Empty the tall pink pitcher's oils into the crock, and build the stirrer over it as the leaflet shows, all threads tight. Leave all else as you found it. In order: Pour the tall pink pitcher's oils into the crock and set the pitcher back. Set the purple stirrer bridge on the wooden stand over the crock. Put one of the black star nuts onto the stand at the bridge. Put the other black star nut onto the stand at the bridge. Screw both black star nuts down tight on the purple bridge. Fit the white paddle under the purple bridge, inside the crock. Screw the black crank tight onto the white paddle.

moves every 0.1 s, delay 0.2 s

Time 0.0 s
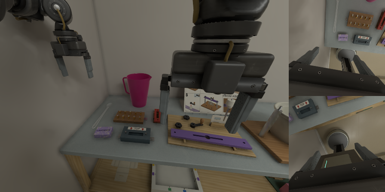C527 R525538286500600500598500481110e580472244 L431534355500600500598500481110e436481291 E511527

hold
B502500495
B506500482
L501500501 B511500464
B516499449
R504501502 L504500503 B520499440
L504500502 B522499435
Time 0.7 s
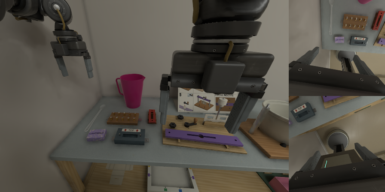C527 R525538286500600500598500481110e580472245 L432534355500600500598500481110e435481290 E511527

B521499436
B519499439
B516499451
L499499498 B511499466
B506500483
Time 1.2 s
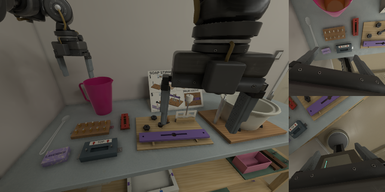C527 R526538286500600500598500481110e579472244 L432534355500600500598500481110e434481289 E511527

R497499498 L496499497
L496499497
hold
hold
hold
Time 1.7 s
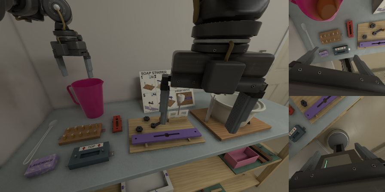C527 R525538286500600500598500481110e581472244 L431534355500600500598500481110e436481292 E511527

hold
hold
hold
R500499500 L500498500
R501496500e500495500 L501495500e500495500
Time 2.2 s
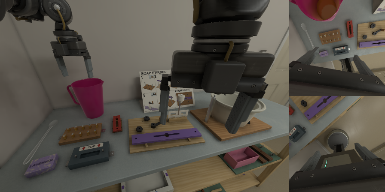C527 R525538286500600500598500481110e580472244 L431534355500600500598500481110e436481292 E511527

R500491500e500491500 L500491500e502490500
R500486499e500486501 L500486499e503486500
R500482499e500482501 L500482499e501482501
R500478500e500478500 L500478500e499479500
R500475500e499476498 L500475501e495477499
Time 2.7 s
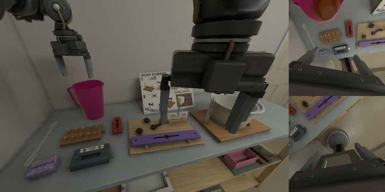C527 R525537286500600500598500481110e580473244 L432534355500600500598500481110e436482291 E511527

R500471500e497476496 L500471500e494476497
R500472500e497475497 L500472499e497475498
R500474500e499475499 L500474499e500475499
R500477500e500476501 L500476500e501476501
R500476500e500476500 L501475501e501476500
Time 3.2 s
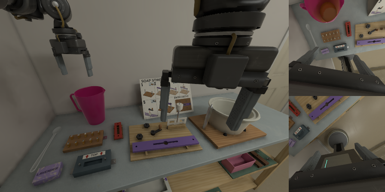C527 R525536286500600500598500481110e579473243 L431532355500600500598500481110e434482291 E511527

R500476500e500476500 L500476501e501476500
R500475500e500476500 L500475500e501476500
R500475500e500476501 L500475499e500476500
R500475500e500476500 L500475500e501476500
R500475500e500476500 L500475501e501476500
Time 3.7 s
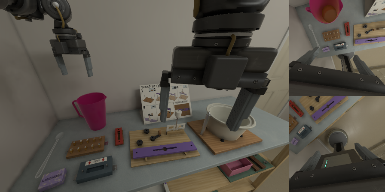C527 R525536286500600500598500481110e579473243 L431533355500600500598500481110e434482291 E511527

R501475500e500476500 L500475500e501476499
R500475500e500476500 L500475500e501476499
R500475499e500476499 L500475500e501476499
R500475499e500476500 L500475500e500476500
R500476500e500476500 L500475500e500476500
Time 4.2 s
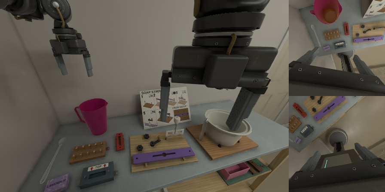C527 R525536286500600500598500481110e579473243 L431533355500600500598500481110e434482291 E511527

R500476500e500476501 L500475500e500476501
R500476500e500476500 L501475500e500476500
R500474500e500476499 L500474500e500475499
R500475500e500476499 L500474500e500475499
R500476500e500476501 L500475499e500476500
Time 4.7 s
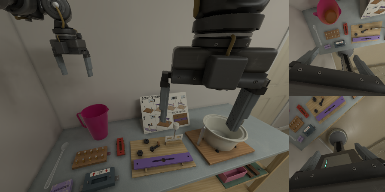C527 R525536286500600500598500481110e579473243 L431533355500600500598500481110e434482291 E511527

R500476500e500476501 L500476500e500477501
R501475500e500476500 L500476500e500476501
R500475500e500476500 L500476501e500476500
R500477500e501477501 L500477500e500477501
R500481499e502478503 L501480499e504478502
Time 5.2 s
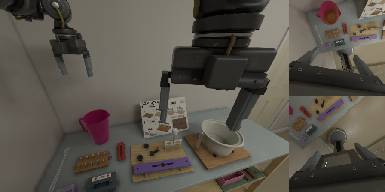C527 R525536286500600500598500481110e579473243 L431533355500600500598500481110e434482291 E511527

R500485499e503482504 L500485499e507481502
R501490500e502487503 L501490500e506487501
R501494500e501493501 L501494501e501493500
hold
hold
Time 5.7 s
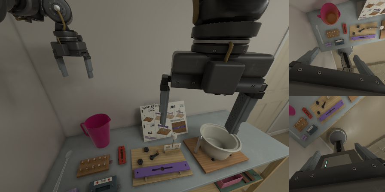C527 R525538286500600500598500481110e580472244 L432534355500600500598500481110e436482292 E511527

L499499499
hold
hold
R506503501500502500500 L498502506504500501500
R513508502500505500500 L495504514508500502500e532501501
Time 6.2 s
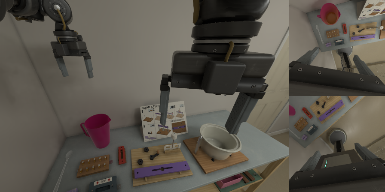C527 R525538286500600500598500481110e581472244 L432534355500600500598500481110e436481291 E511527

R526517504500509500500 L492506523513501503500e544503499
R537524506500513500500 L490508530518501505497e547506500
R544528507500517500500 L487507534521501506500e547510502
R547530507500518500500 L486507535522501506495
R547531507500518500500 L484507535522501506500
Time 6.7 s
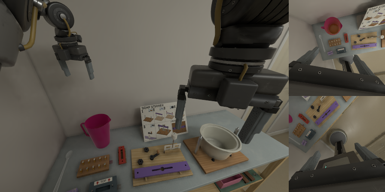C527 R536545288500600500594500467110e589475247 L428537365496598519598508481110e451482292 E511527

R543529506500517500500 L484507532520500505500
R528519504500511500500 L488504521513500504500e519515511
L494502509506500502500e514516514
R501501499500501499500 Le510517516
R498499499 Le507517516
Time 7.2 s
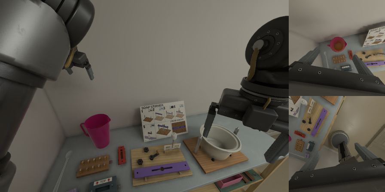C527 R555558291499600500583500444110e607483249 L421540379489588547596521484105e465489296 E511527

Le505517516
R507505502500503500500 L498502506504500501500
R526517504500510500500 L494504519511501502500
R542527506500515500500e529517498 L490506529517501504497
R549531507500518500500e533520497 L487506532520501505500e514522513
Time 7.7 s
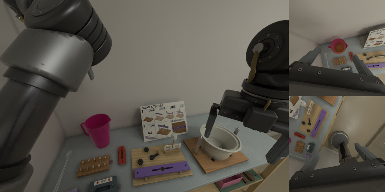C527 R558559291500600500581500441110e608483250 L421541380488585551596523485105e470497303 E511527

R549532507500518500500e533522498 L487506532521500506500e515525515
R547532507500518500500e532524498 L485506533522500506500
R546532507501518500500e530525498 L484506533522501506500
R546531507501519499500 L484506532521501505500
R547531506500519499500 L486505531521501505496
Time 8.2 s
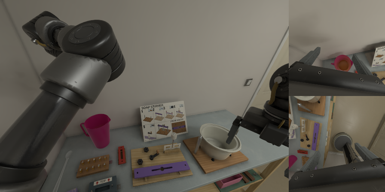C527 R578573294499600499562500422110e623494249 L414543395483565574594534492102e475507309 E511527

R547531507500518499500 L488505530521501505500
R546531507500517500500 L494503529521502505500
R543529507500516500500 L502501525519505505500
R535523505500513499500e514517495 L514499519517508504497e507519506
R524515503501509499500 L525496512515510504500e510513501
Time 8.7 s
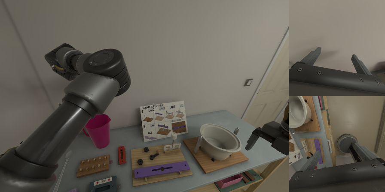C527 R604591298499600499532500405110e637507248 L408546411481530593590543504098e477520317 E511527

R512507501501505499500 L525495507512510503500e512516501
R505502500 L514496502507506502500e512528505
R501501500500501500500 L504499501e509538509
Le507544510
Le504544509
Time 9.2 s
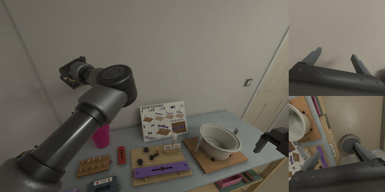C527 R612597299500600500521500402110e641513247 L417544416493511599588547501095e482530320 E511527

Le501544508
Le497544508
Le493546508
Le490544507
Le488542506
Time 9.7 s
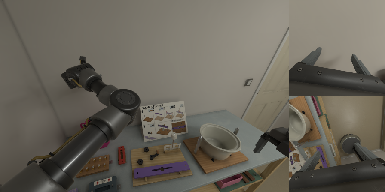C527 R613597299500600500520500402110e642513246 L417544417493511599588547501095e483552324 E511527

Le485541505
Le483540504
Le479538503
Le477536502
Le477535501
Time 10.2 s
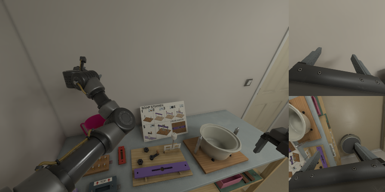C527 R612597299500600500520500402110e642513246 L417545417493511599588547501095e476573327 E511527

Le476532500
Le476529500
Le475526499
Le475524498
L500499499e475521498
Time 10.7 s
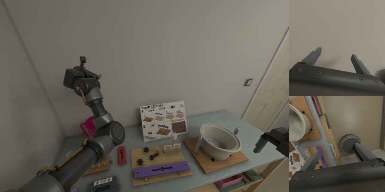C527 R613597299500600500520500402110e642513246 L417544417493511599588547501095e464590328 E511527

Le476518498
Le475515498
Le476514497
L506498500502502500497e485510497
L525495500505509502500e520500497
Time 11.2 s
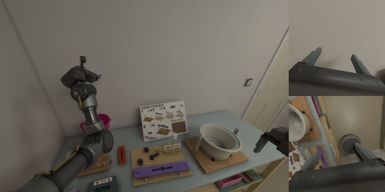C527 R613597299500600500520500402110e642513246 L417544416493511599588547501095e451600327 E511527

L544490500509515503500e554487496
L557488500511518504500e569475495
L560487499511518505496e562469494
L559488499511518505500e542472496
L555489498511518505500e519481500
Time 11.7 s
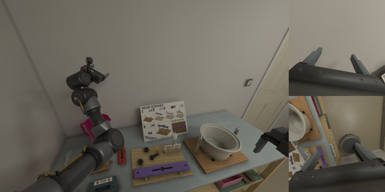C527 R613597299500600500520500402110e642513246 L434541417512500599585551490088e463598325 E511527

L553490498510519505500e502491502
L552490498510518504497e490499505
L551490498510518504500e484503505
L546493498508516504500e487502504
L533494498506512503500
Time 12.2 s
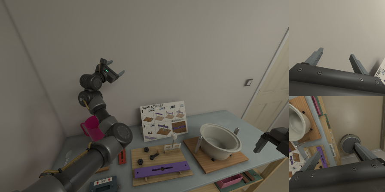C527 R613597299500600500520500402110e642513246 L462535416541484590576561476085e473591325 E511527

L519496498504507502500
L508498499
hold
hold
hold
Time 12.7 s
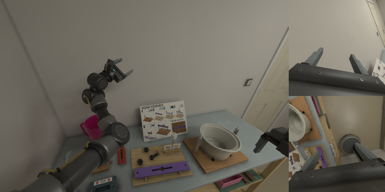C527 R613597299500600500520500402110e642513246 L474533415554479582569566470085e470591326 E511527

hold
L500499500
L501496499500501500500
L504492498501502500500
L508487497502503501500e494496503
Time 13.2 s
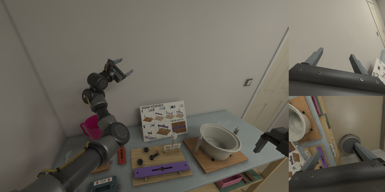C527 R612597299500600500520500402110e642513246 L474533415554480582569566470085e470591326 E511527

L512482495502503501500e491496505
L515478494503504501500e489494506
L519475492503506501500e488492506
L524474490503507502500e485489508
L527475489502508503500e484488508
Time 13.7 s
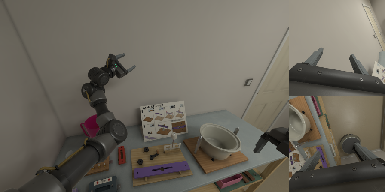C527 R613597299500600500520500402110e642513246 L478526414558478578567567469085e467588328 E511527

L530477488501509504500e482487508
L533481487500509504500e480487508
L535487486498510505500e478485508
L536494486496510506500e477483508
L536502488494510507500e476481508
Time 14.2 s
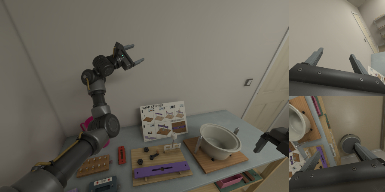C527 R613597299500600500520500402110e642513246 L492515408569479569559571462085e459582332 E511527

L535512490492509509500e473482507
L531522493489508510500e472481506
L524533497486507510500e472481505
L516542501483505510500e471480504
L507550505481502511500e469482502
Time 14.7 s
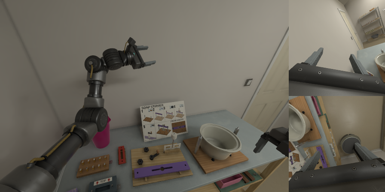C527 R612597299500600500520500402110e642513246 L511519403582500558541572443085e447574335 E511527

L497559509478499511500e468481501
L485564512476495511500e470481500
L472569515474492511500e468483499
Re500499500 L460570516474489510500e469483497
Re500498500 L448571516473486509500e468483496
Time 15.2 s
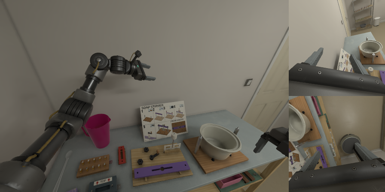C527 R613596299500600500520500402110e642513246 L511546407578534553531553421085e432565336 E511527

Re500500500 L437571514472482508500e469486494
L427567512473479507500e470485494
L420563509474477506500e470488492
L414559504475475506500e471490491
L412554499477474505500e471489490
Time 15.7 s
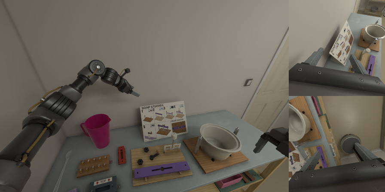C527 R612597299500600500520500402110e642513246 L482582414557567548550518415085e416559333 E511527

L411548494478473504500e473490490
L410543490480473503500e475493490
L413538486482473502500e475495489
L418533483484473502500e477494489
L423528480485474502500e479495489
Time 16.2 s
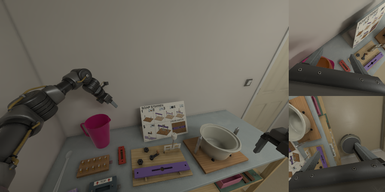C527 R613597299500600500520500402110e642513246 L438606412532587538583494444085e402555329 E511527

L430523478487476501500e480497489
L438519478489479501500e484498491
L445516479491481501500e485498491
L454513481492483501500e487499492
L461510483494486501500e489499493
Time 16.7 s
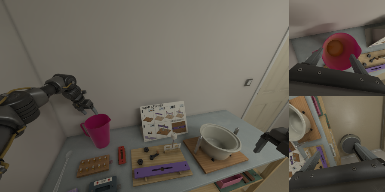C527 R613597299500600500520500402110e642513246 L402619402517595528598487484085e391553323 E511527

L471507486495489501500e494499496
L479505490497492501500e496498497
L488503494498495501500e497500498
L496501497
hold
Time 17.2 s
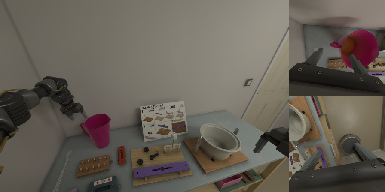C527 R613597299500600500520500402110e642513246 L386623395511597522599488506085e386552320 E511527

hold
hold
L500505502
L501511503500501500500
L501519505e508506505
L502524508500502500500
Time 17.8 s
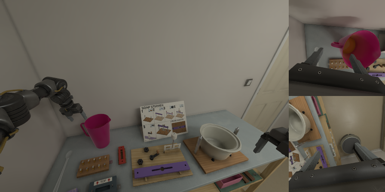C527 R613597299500600500520500402110e642513247 L386624395510597522599488507085e385553320 E511527

L503531509
L504537509
L504539509
L504535508
L503526506
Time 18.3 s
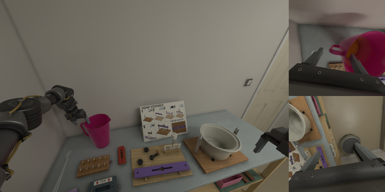C527 R613597299500600500520500402110e642513246 L387639399511597521599488505085e392559324 E511527

L502515503
L501506502
L500502500
hold
L499500500500500500460
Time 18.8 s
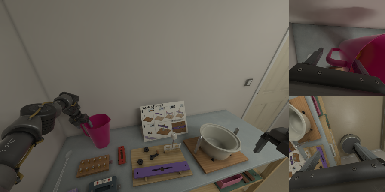C527 R613597299500600500520500402110e642513246 L388649401511597521599488505085e399568328 E511527

L500500500500500500460
L500499500500500500460
L500499500500500500460
L500499500500500500460
L501500500500500499490
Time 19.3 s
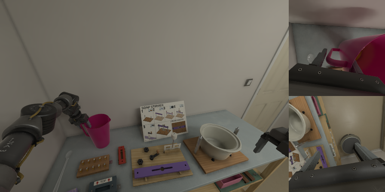C527 R613597299500600500520500402110e642513246 L388649401511597521599488505057e399568328 E511527

L500500499500500499490
L500500499500500499490
hold
hold
hold
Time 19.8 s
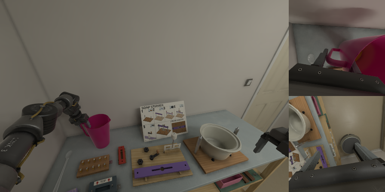C527 R613597299500600500520500402110e642513246 L388649401510597521599489505056e400568328 E511527

hold
hold
hold
L500500499
hold
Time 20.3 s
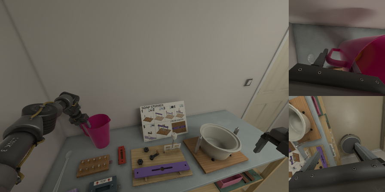C527 R612597299500600500520500402110e642513246 L388649401510597521599489505056e400568328 E511527

hold
L500494499
L500486499
L500473499
L504462499
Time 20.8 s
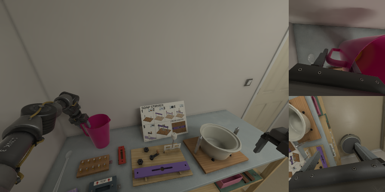C527 R613597299500600500520500402110e642513246 L388648401509597521599490505056e400568327 E511527

L510456497
L517453496
L528454497
L537456497e491473493
L543459497e495472494
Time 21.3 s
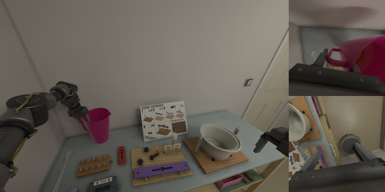C527 R613597299500600500520500402110e642513246 L391631400507598521600492505056e397557326 E511527

L545458496e501468495
L545458496e508466497
L545458496e512468498
L544458496e516469499
L544459496e518472499
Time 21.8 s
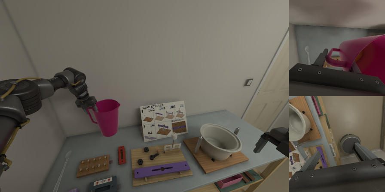C527 R613597299500600500520500402110e642513246 L412612400508597521599491505056e397543324 E511527

L543459497e521471498
L543459497e523473498
L543459497e526474497
L542459497e529474497
L539462497e528478496
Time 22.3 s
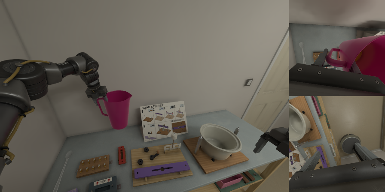C527 R613597299500600500520500402110e642513246 L433593398508597521599490505056e409528324 E511527

L534467497e526482497
L525475498e519487496
L516482499e511491496
L507490499e502496497
Le496498498
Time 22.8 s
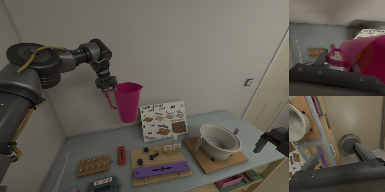C527 R612597299500600500520500402110e641513246 L449579398508597521599490505056e424518324 E511527

hold
L500496499500500496500
L501496498500500495500
hold
L501496498501500496500
